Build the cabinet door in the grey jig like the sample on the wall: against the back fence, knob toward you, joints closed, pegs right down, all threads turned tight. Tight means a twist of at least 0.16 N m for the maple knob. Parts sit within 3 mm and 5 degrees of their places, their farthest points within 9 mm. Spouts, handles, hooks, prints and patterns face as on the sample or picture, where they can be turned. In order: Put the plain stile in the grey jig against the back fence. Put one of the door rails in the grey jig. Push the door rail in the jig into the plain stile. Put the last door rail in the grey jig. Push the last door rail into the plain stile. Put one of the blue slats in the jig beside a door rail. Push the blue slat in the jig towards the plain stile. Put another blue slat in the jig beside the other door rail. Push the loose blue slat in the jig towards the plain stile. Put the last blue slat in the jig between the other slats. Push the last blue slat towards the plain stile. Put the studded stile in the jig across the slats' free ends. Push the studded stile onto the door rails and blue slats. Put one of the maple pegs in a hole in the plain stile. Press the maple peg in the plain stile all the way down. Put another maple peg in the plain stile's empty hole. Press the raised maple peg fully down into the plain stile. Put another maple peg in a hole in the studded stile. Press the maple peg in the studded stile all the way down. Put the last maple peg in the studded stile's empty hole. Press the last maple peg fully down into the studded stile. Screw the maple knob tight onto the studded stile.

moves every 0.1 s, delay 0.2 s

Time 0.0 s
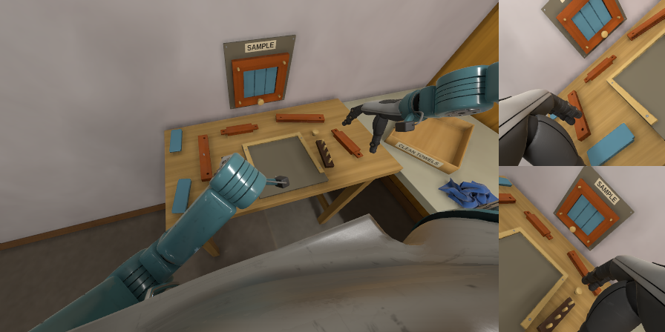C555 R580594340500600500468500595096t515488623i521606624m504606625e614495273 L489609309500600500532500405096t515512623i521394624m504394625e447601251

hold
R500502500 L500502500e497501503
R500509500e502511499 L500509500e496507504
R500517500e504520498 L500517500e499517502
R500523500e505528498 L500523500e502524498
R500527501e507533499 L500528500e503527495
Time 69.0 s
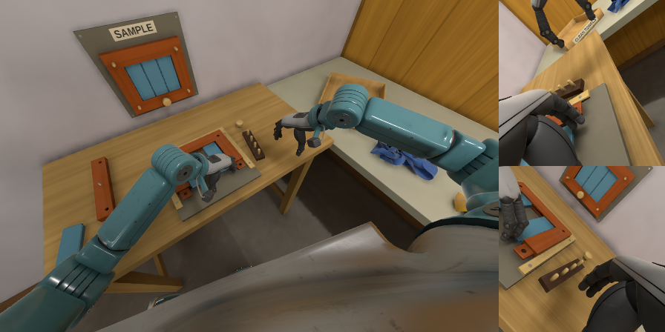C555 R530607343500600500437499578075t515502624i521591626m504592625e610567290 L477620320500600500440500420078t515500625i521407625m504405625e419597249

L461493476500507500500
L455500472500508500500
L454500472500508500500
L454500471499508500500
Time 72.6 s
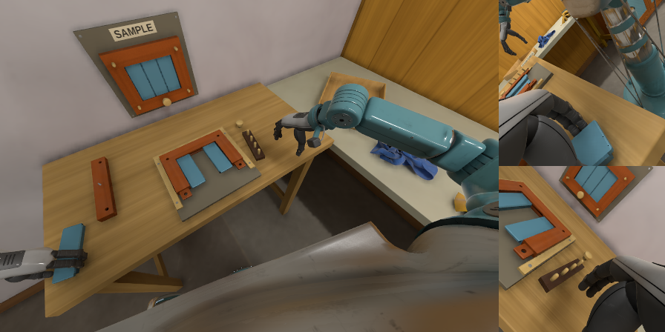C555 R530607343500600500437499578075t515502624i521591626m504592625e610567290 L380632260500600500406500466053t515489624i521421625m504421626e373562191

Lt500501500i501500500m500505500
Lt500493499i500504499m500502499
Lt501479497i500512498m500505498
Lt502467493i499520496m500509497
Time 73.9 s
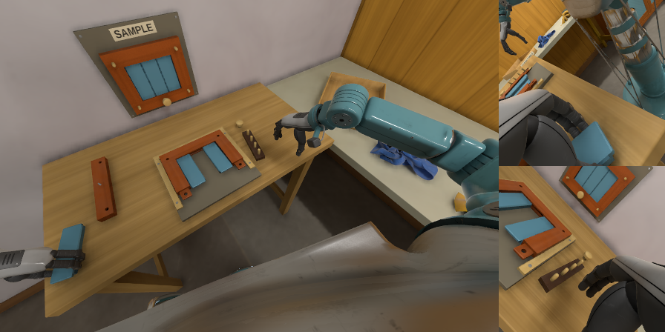C555 R530607343500600500437499578075t515502624i521591626m504592625e610567290 L380628260500600499406499466046t515486624i522425625m504424626e372559190

L525473517500498500500
L538486526500497500500
L545495531500497500500
L547498533500497500500
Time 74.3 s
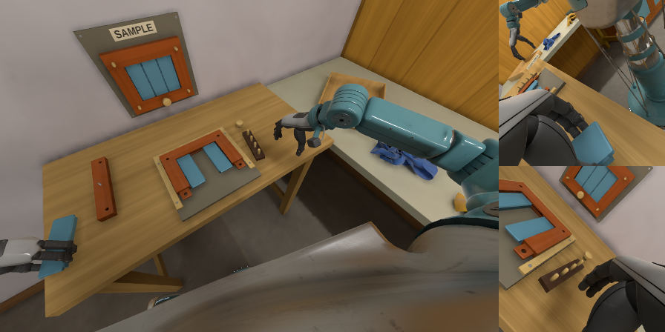C555 R530607343500600500437499578075t515502624i521591626m504592625e610567290 L390617267499600499407499463046t515486624i522425625m504424626e370556192

L548500533501497499500
L548500532501496499500
L548500531500496500500
L547500532500497500500
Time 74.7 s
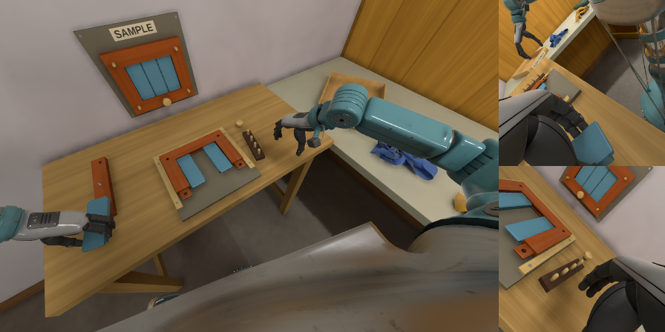C555 R530607343500600500437499578075t515502624i521591626m504592625e610567290 L408616279499600499409499459046t515486624i522425625m504424626e374571205

L547500532500497499500
L547500532501496499500
L547500531501496500500
L547500531500497500500
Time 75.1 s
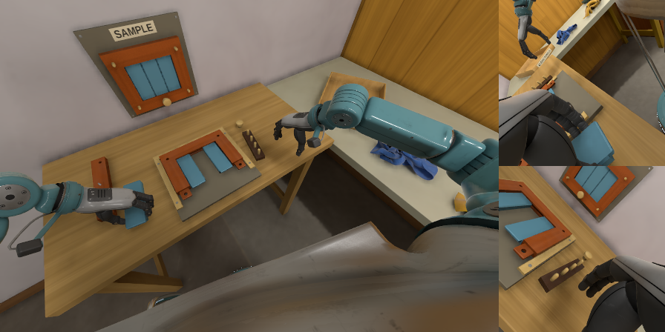C555 R530607343500600500437499578075t515502624i521591626m504592625e610567290 L431617294499600498411499454046t515486624i522425625m504424626e383583222

L548500531500497500500
L548500532501497500500
L547500532501496500500
L546501531500496500500
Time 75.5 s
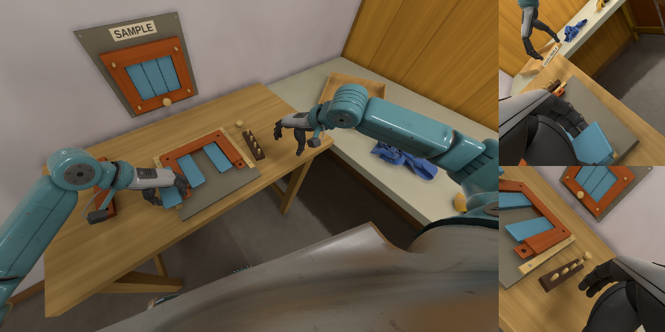C555 R530607343500600500437499578075t515502624i521591625m504592625e610567290 L449617306499600498413498450046t515486624i522425625m504424626e396589240

L543503529500497500500
L538506526501498499500
L524513516501498499500
L510518506
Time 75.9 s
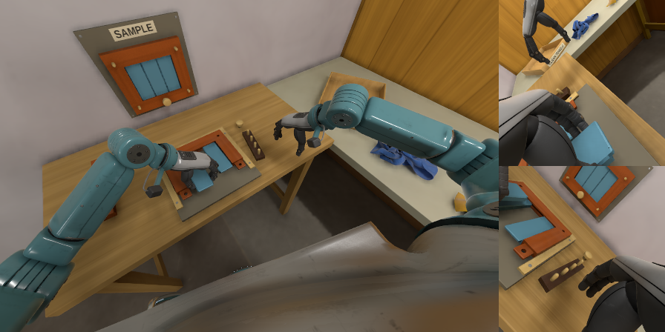C555 R530607343500600500437499578075t515502624i521591626m504592625e610567290 L470618320499600498416498446046t515486624i522425625m504424626e410590254

L502513500
L499505500501500500500
hold
hold
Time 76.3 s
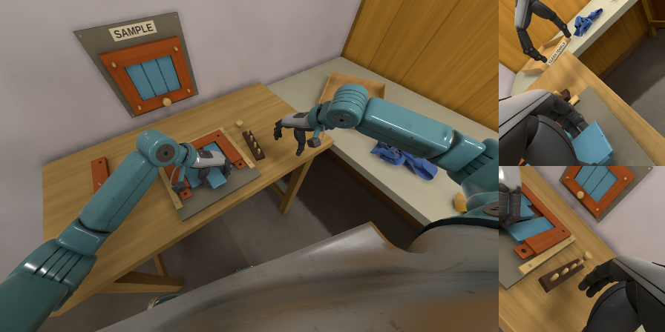C555 R530607343500600500437499578075t515502624i521591626m504592625e610567290 L473623321500600498417499445046t515486624i522425625m504424626e413591254

L499500500502499501500
L499502500504499501500
L499507500
L500511500
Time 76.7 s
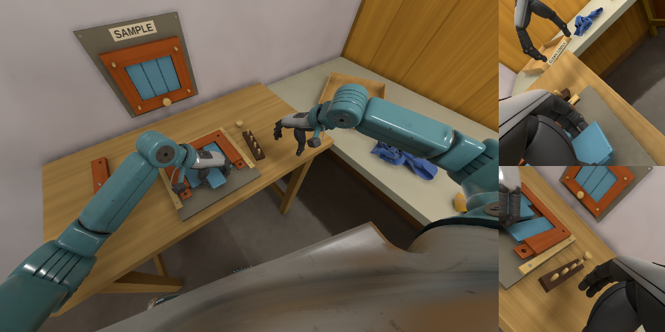C555 R530607343500600500437499578075t515502624i521591626m504592625e610567290 L473623322499600501417499444046t515486624i522425625m504424626e412592253

L500512500
L500510500
L500506500
hold
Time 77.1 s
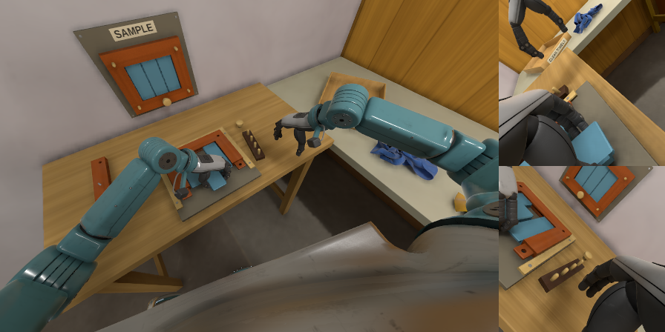C555 R530607343500600500437499578075t515502624i521591625m504592625e610567290 L472628322499600502417500444046t515486624i522425625m504424626e413593251

hold
Lt502473494i499518496m500510497
L500499500t501491499i499506499m500503499
Lt500501500i500499500m500499500
Lt500501500
Lt500501500i501498500m500498500
L501500499t500501500i500498500m500498500
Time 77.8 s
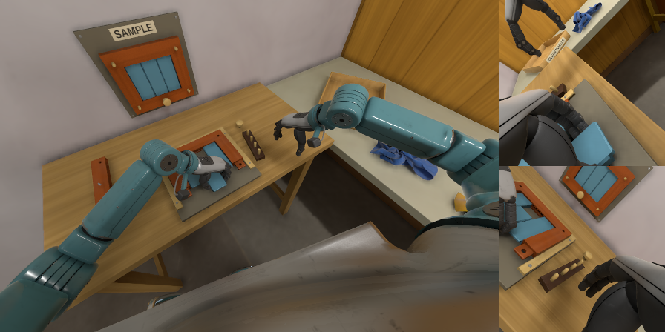C555 R530607343500600500437499578075t515502624i521591625m504592625e610567290 L472628322499600502417500444050t515488624i521424625m504423626e413593251

L505500493t500504500i500494500m500494500
L510500485t500507500i500491500m500492500
L515500478t500504500
L515500475500499500500
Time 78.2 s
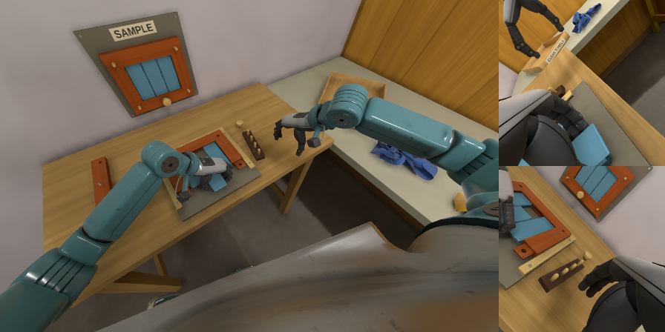C555 R530607343500600500437499578075t515502624i521591626m504592625e610567290 L475628318499600502417500444059t515492624i522418626m504417626e413594250

L506500475499496500500t500499500i499499500
L495500478499492499500
L487500481499490499500
L484500486499489499500
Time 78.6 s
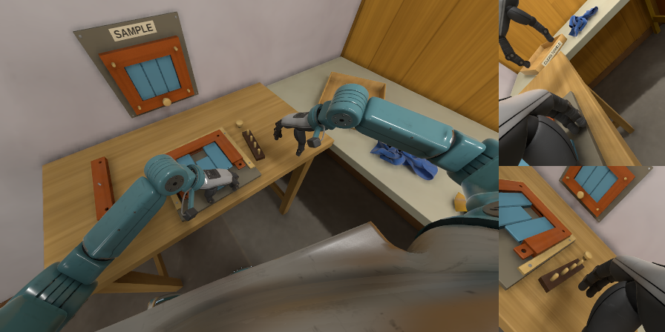C555 R530607343499600500437499578075t515502624i521591626m504592625e610567290 L477628308499600501421500439064t515493624i521414626m504414626e412598243

L484500500499489499500
L486500514499490500500
L487500520500491500500
L487500521500491500500
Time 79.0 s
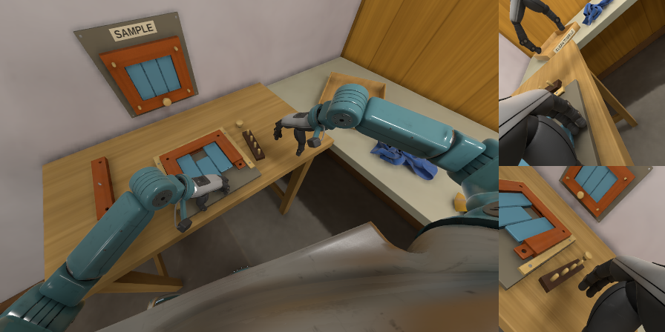C555 R530607343500600500437499578075t515502624i521591626m504592625e610567290 L470628309500600500433500426064t515493624i521414626m504414626e409599238

L490500518500493500500
L493500513500495500500
L496500506500497500500
hold
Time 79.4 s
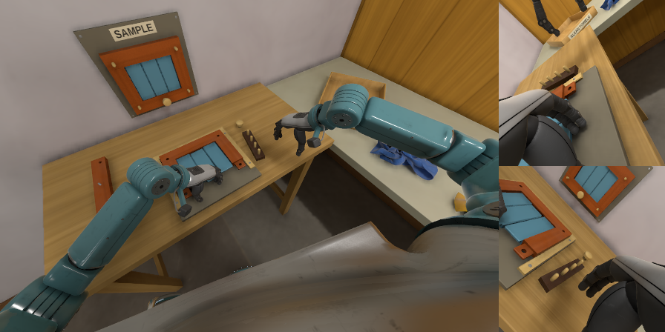C555 R530607343500600500437499578075t515502624i521591626m504592625e610567290 L466628315500600500440500420064t515493624i521414626m504414626e410598241

L500500500
hold
Lt500503500i500497500m500497500
L502500498m500496500
L503499495i500497500
L504492494
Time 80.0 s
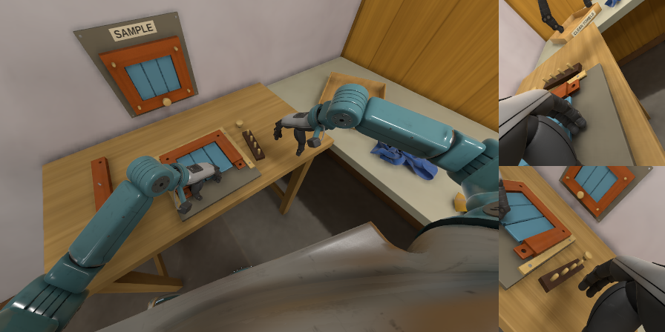C555 R530607343500600500437499578075t515502624i521591625m504592625e610567290 L466628315500600500440500420067t515494624i521412626m504413626e410598241

L502483495
L497473498
L489470500500501500500
L472479502500504500500
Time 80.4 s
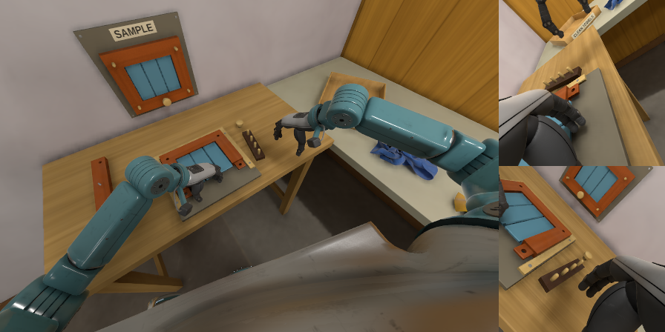C555 R530607343500600500437499578075t515502624i521591626m504592625e610567290 L467623313500600500440500420070t515496624i521410626m504410626e409597242

L456491504500506500500
L448498504500507500500e473488488
L447499504500507500500
L447500504500506500500
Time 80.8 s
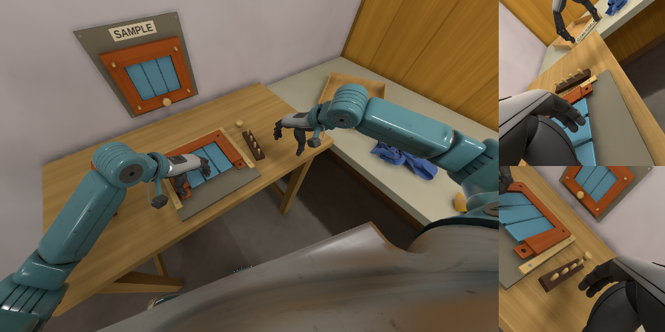C555 R530607343500600500437499578075t515502624i521591626m504592625e610567290 L453616314500600500435500424070t515496624i521410626m504410626e399592240

L447500504500506500500
L447500503500507500500
L448500504500507500500
L448500504500506501500
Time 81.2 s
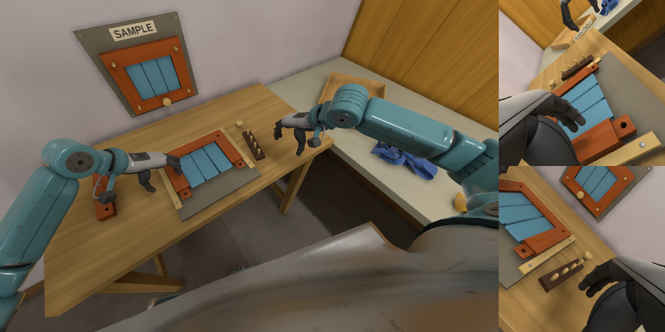C555 R530607343500600500437499578075t515502624i521591626m504592625e610567290 L428616316500600500427500432070t515496624i521410626m504410626e390586236

L447500504500506501500
L447500504500507500500
L448500504500507500500
L448501503500507501500
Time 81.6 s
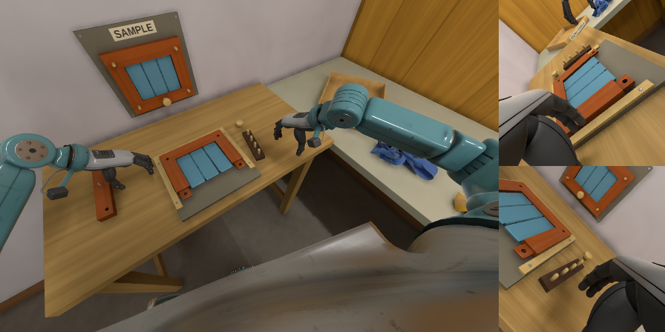C555 R530607343500600500437499578075t515502624i521591625m504592625e610567290 L408616318500600500422501438070t515496624i521410626m504410626e385579237

L448501503500507501500
L452502504500506501500
L459505504500505501500
L474512502
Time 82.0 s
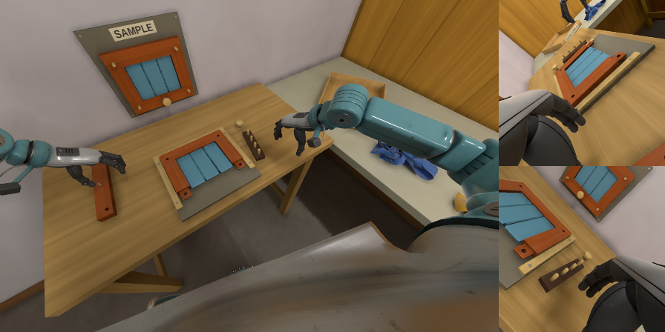C555 R530607343500600500437499578075t515502624i521591625m504592625e610567290 L383616320501600500415501447070t515496624i521410626m504410626e383572244

L488516500500501501500
L496512500
L499504500
hold
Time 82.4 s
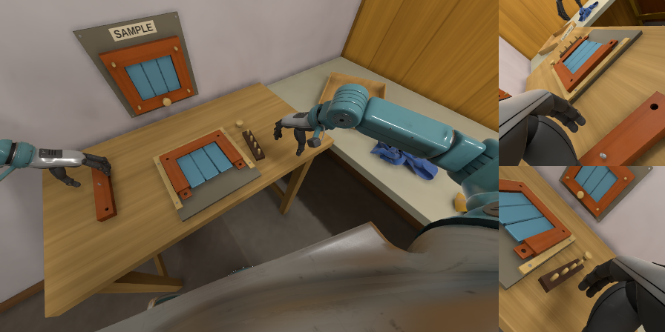C555 R530607343500600500437499578075t515502624i521591626m504592625e610567290 L376621321500600501413501450070t515496624i521410626m504410626e385569250

hold
L500507500499500500500t500497500i500502500m500503500
L501513500t500495500i500504500m500505500
L501515500i500504500
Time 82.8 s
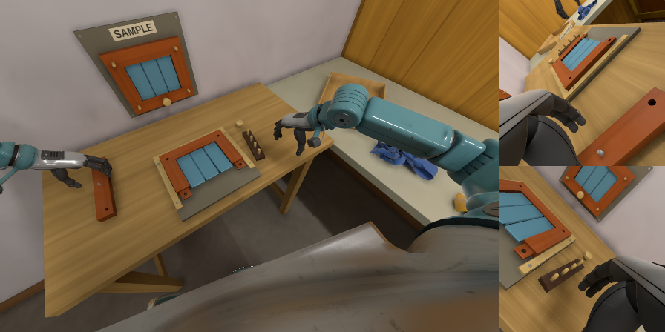C555 R530607343500600500437499578075t515502624i521591625m504592625e610567290 L376621321500600501414500450070t515496624i521410626m504410626e385569250

L501514499t500496500i500504500m500505500
L500513500500501501500t500496500i500504500m500505500
L500512500t500496500i500504500m500505500
L500507500500500500500t500496500i500504500m500505500
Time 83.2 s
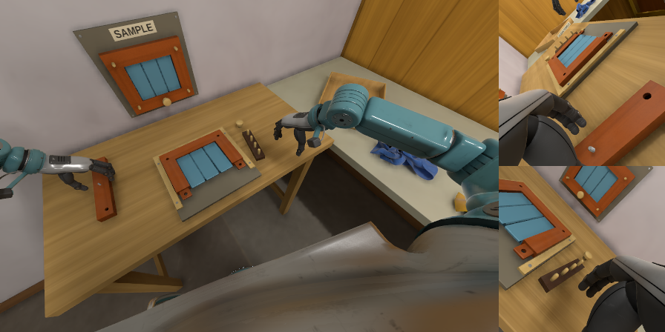C555 R530607343500600500437499578075t515502624i521591626m504592625e610567290 L376627320500600500413500450060t515491624i521415626m504416626e387570251

Lt500496500i500505500m500506500
Lt500496500i500505500m500506500
Lt500496500i500505500m500506500
Lt500496500i500505500m500501500
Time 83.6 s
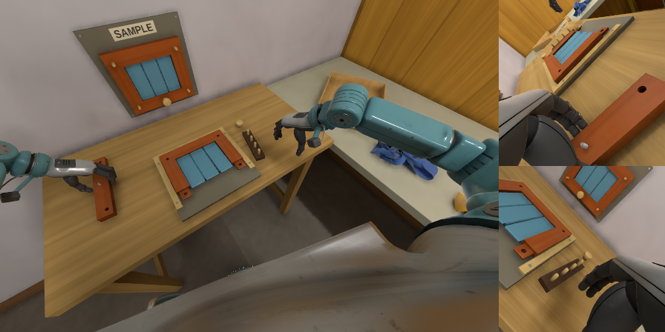C555 R530607343500600500437499578075t515502624i521591625m504592625e610567290 L376630320500600500413500450049t515486624i521421626m504423626e388570252

Lt500496500i500505500
Lt500501500i500506500
Lt500495499i500504499m500504499
Lt501481496i500512497m500508497
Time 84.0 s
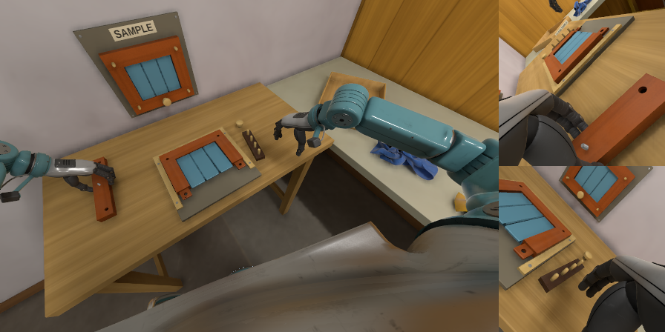C555 R530607343500600500437499578075t515502624i521591626m504592625e610567290 L376630320500600500413500450043t515483625i521426626m504425626e388570252

Lt502468492i500518495m500511497
Lt503466490i499521494m500511497
Lt503466490i499521494m500512497
Lt503466490i499522494m500513497
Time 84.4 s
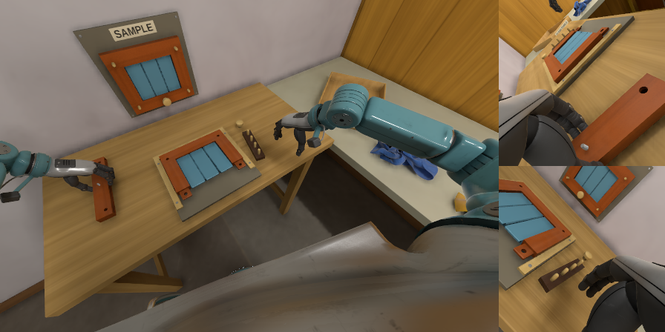C555 R530607343500600500437499578075t515502624i521591626m504592625e610567290 L376630320500600500413499450038t515481624i521428625m504427625e388570252

hold
L500494500
L500485500
L503475500500498500500
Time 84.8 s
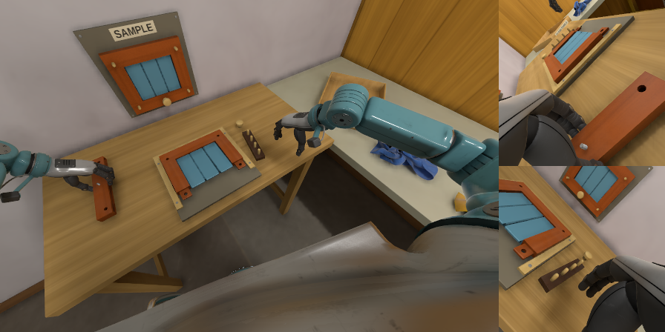C555 R530607343500600500437499578075t515502624i521591625m504592625e610567290 L376629320500600500413499450037t515481624i521429625m504428625e388570252

L509467500500495500500
L520471500500491501500
L531483499501486501500
L538494498501482500500
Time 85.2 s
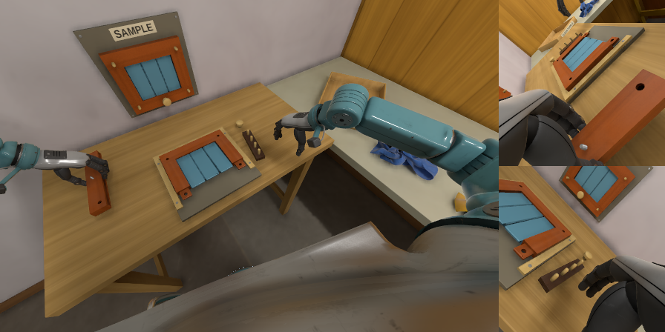C555 R530607343500600500437499578075t515502624i521591625m504592625e610567290 L380617320498600500417499444037t515481624i521429625m504428625e384572245

L541498498500481499500
L542499499500481499500
L541500499500481500500
L541500499501481500500
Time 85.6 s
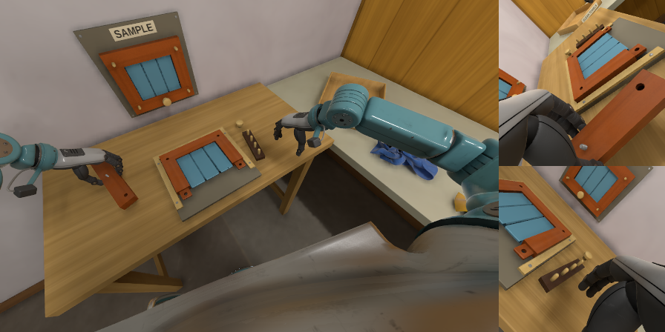C555 R530607343500600500437499578075t515502624i521591626m504592625e610567290 L399616319498600500438498421037t515481624i521429625m504428625e383579234

L542500499501481500500
L542500499500481499500
L541499500500480499500
L541500499500481500500
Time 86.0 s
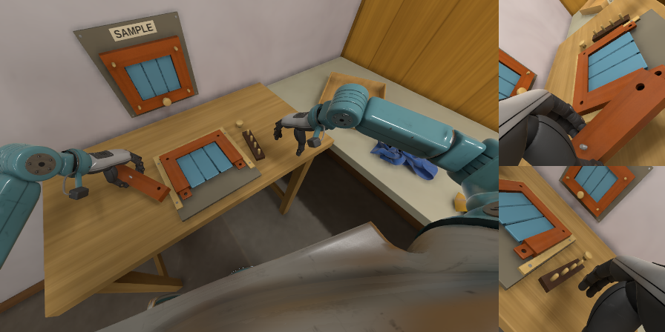C555 R530607343500600500437499578075t515502624i521591625m504592625e610567290 L415616319497600500459499409037t515481624i521429625m504428625e388586231

L541500499500481500500
L540500499500481500500
L540499499500481500500
L541500499500480501500
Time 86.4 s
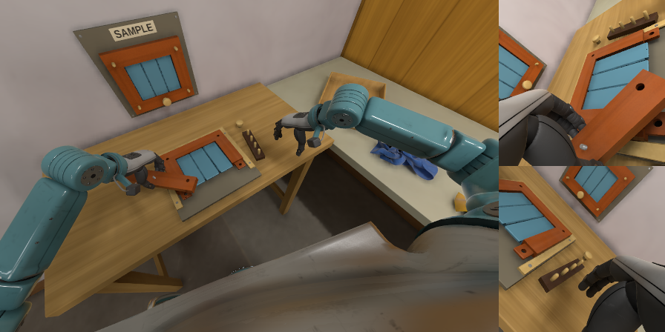C555 R530607343500600500437499578075t515502624i521591626m504592625e610567290 L434616318497600499491499400037t515481624i521429625m504428625e398593235

L541500499500480501500
L540500499500481500500
L540500499500481500500
L540500499500481501500
